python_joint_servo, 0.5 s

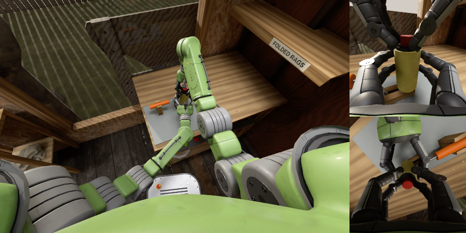R joints -10 13 64 36 118 151 51, 579 -111 947, 0 0 -100, 23 97 0, 14, tips 18 -15 146, 18 15 146, -18 17 148, -18 -18 148. L joints -47 3 13 70 72 47 -5, 595 -117 893, 99 -12 0, -12 -99 0, 47, tips 18 30 146, 18 -33 147, -18 -33 146, -18 31 146. Torso joints 687. Base. Camera 99 -7 1517, 49 -5 -87, -10 -100 0
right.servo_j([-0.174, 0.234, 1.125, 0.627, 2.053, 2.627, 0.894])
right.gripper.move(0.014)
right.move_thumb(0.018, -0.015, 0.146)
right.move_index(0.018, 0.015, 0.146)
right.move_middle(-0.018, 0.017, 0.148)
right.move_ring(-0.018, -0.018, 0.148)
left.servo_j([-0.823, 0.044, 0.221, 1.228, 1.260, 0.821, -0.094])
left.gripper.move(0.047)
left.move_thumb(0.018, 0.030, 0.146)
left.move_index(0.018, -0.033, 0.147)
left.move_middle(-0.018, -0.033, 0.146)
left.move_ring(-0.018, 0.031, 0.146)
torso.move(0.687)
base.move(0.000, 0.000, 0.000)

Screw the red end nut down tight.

right.servo_j([-0.194, 0.357, 0.987, 0.647, 2.035, 2.652, 2.118])
right.gripper.move(0.016)
right.move_thumb(0.018, -0.016, 0.147)
right.move_index(0.018, 0.017, 0.146)
right.move_middle(-0.018, 0.007, 0.142)
right.move_ring(-0.018, -0.006, 0.142)
left.servo_j([-0.823, 0.029, 0.248, 1.231, 1.278, 0.819, -0.116])
left.gripper.move(0.032)
left.move_thumb(0.018, 0.015, 0.142)
left.move_index(0.018, -0.011, 0.141)
left.move_middle(-0.018, -0.012, 0.140)
left.move_ring(-0.018, 0.012, 0.141)
torso.move(0.683)
